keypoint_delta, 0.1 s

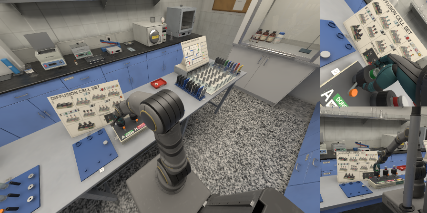R -262 571 408, 1 100 -1, -73 1 68, 46, tips 11 9 104, 18 69 105, 3 68 106. Base. Camera 698, 0 73 68, 100 0 0

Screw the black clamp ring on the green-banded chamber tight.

R498499499477501500522500499t505521497i500487499m500493499 B500500500
